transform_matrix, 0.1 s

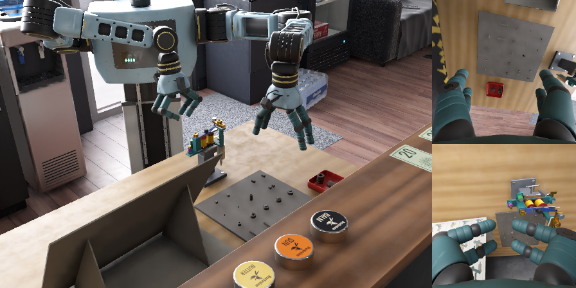R 379 80 1033, 19 11 -98, -48 88 0, 20, tips 19 -18 109, 19 18 109, -19 18 109, -19 -18 109. L 560 318 1059, 0 0 -100, -72 -69 0, 112, tips 18 66 131, 19 -66 131, -19 -66 131, -19 66 131. Base. Camera 1593 21 1639, -86 11 -49, 14 99 -3
right matrix: -0.856 -0.481 0.187 0.379 -0.469 0.877 0.108 0.080 -0.216 0.005 -0.976 1.033; gripper: 0.020; thumb: 0.019 -0.018 0.109; index: 0.019 0.018 0.109; middle: -0.019 0.018 0.109; ring: -0.019 -0.018 0.109
left matrix: 0.689 -0.724 0.003 0.560 -0.724 -0.689 -0.002 0.318 0.003 -0.001 -1.000 1.059; gripper: 0.112; thumb: 0.018 0.066 0.131; index: 0.019 -0.066 0.131; middle: -0.019 -0.066 0.131; ring: -0.019 0.066 0.131
base: 0.000 0.000 0.000

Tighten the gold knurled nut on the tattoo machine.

right matrix: -0.844 -0.504 0.183 0.383 -0.493 0.864 0.104 0.012 -0.211 -0.003 -0.978 1.071; gripper: 0.066; thumb: 0.019 -0.043 0.128; index: 0.019 0.048 0.131; middle: -0.019 0.048 0.131; ring: -0.019 -0.048 0.131
left matrix: 0.688 -0.725 0.004 0.559 -0.725 -0.688 -0.003 0.318 0.005 -0.001 -1.000 1.060
